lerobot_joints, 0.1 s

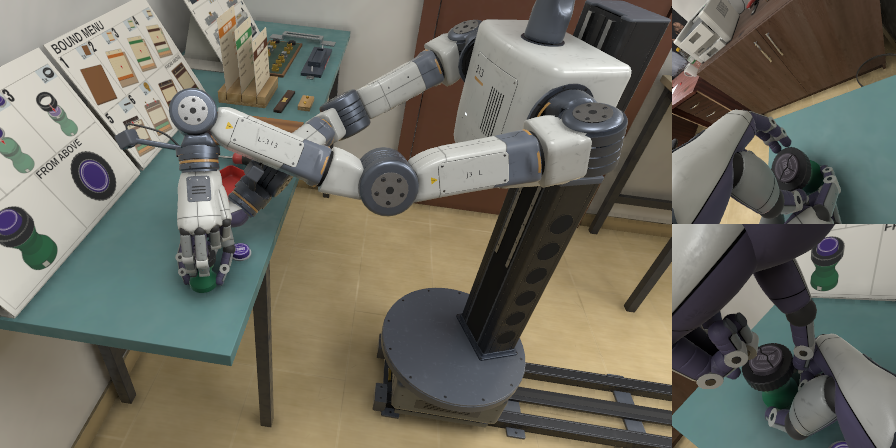R joints 64 -6 -66 56 28 -42 93, 710 206 14, 15 72 -67, 98 -19 0, 25, tips 14 19 124, 14 73 125, 6 45 63, -10 43 56, -22 41 51. L joints 73 -5 -17 38 -23 -115 90, 711 212 72, 0 0 -100, 0 -100 0, 54, tips 15 -11 124, 24 -80 125, 6 -80 125, -10 -42 56, -22 -41 51. Torso joints 606. Base. Camera 649 791 599, -21 -75 -63, -97 22 7
{"right_j1.pos": 64.2, "right_j2.pos": -5.6, "right_j3.pos": -66.1, "right_j4.pos": 55.6, "right_j5.pos": 27.6, "right_j6.pos": -42.5, "right_j7.pos": 92.7, "right_grip.pos": 26, "right_thumb_x.pos": 14.4, "right_thumb_y.pos": 19.5, "right_thumb_z.pos": 124.2, "right_index_x.pos": 13.9, "right_index_y.pos": 72.9, "right_index_z.pos": 125.3, "right_middle_x.pos": 6.3, "right_middle_y.pos": 45.2, "right_middle_z.pos": 62.9, "right_ring_x.pos": -10.0, "right_ring_y.pos": 43.0, "right_ring_z.pos": 56.1, "right_little_x.pos": -22.0, "right_little_y.pos": 41.5, "right_little_z.pos": 50.9, "left_j1.pos": 72.9, "left_j2.pos": -5.3, "left_j3.pos": -17.5, "left_j4.pos": 38.5, "left_j5.pos": -23.5, "left_j6.pos": -115.2, "left_j7.pos": 90.1, "left_grip.pos": 56, "left_thumb_x.pos": 15.3, "left_thumb_y.pos": -11.4, "left_thumb_z.pos": 124.5, "left_index_x.pos": 23.9, "left_index_y.pos": -80.0, "left_index_z.pos": 125.4, "left_middle_x.pos": 5.9, "left_middle_y.pos": -80.3, "left_middle_z.pos": 125.3, "left_ring_x.pos": -9.8, "left_ring_y.pos": -41.6, "left_ring_z.pos": 56.2, "left_little_x.pos": -21.9, "left_little_y.pos": -41.4, "left_little_z.pos": 51.3, "t1.pos": 606.5, "forward.pos": 0.0, "left.pos": 0.0, "turn_left.pos": 0.0}

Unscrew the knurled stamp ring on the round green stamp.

{"right_j1.pos": 64.1, "right_j2.pos": -5.8, "right_j3.pos": -66.1, "right_j4.pos": 55.2, "right_j5.pos": 27.6, "right_j6.pos": -42.3, "right_j7.pos": 92.7, "right_grip.pos": 10, "right_thumb_x.pos": 16.9, "right_thumb_y.pos": 55.5, "right_thumb_z.pos": 112.2, "right_index_x.pos": 21.0, "right_index_y.pos": 35.8, "right_index_z.pos": 111.2, "right_middle_x.pos": 6.3, "right_middle_y.pos": 44.5, "right_middle_z.pos": 62.5, "right_ring_x.pos": -10.1, "right_ring_y.pos": 43.2, "right_ring_z.pos": 56.0, "right_little_x.pos": -21.6, "right_little_y.pos": 41.6, "right_little_z.pos": 51.1, "left_j1.pos": 65.8, "left_j2.pos": 0.6, "left_j3.pos": -23.8, "left_j4.pos": 56.0, "left_j5.pos": -15.7, "left_j6.pos": -112.8, "left_j7.pos": 74.4, "left_grip.pos": 63, "left_thumb_x.pos": 15.4, "left_thumb_y.pos": -7.8, "left_thumb_z.pos": 124.4, "left_index_x.pos": 23.9, "left_index_y.pos": -84.2, "left_index_z.pos": 125.4, "left_middle_x.pos": 5.8, "left_middle_y.pos": -83.8, "left_middle_z.pos": 125.3, "left_ring_x.pos": -9.8, "left_ring_y.pos": -40.5, "left_ring_z.pos": 61.9, "left_little_x.pos": -21.3, "left_little_y.pos": -40.2, "left_little_z.pos": 56.0, "t1.pos": 607.0, "forward.pos": 0.0, "left.pos": 0.0, "turn_left.pos": 0.0}
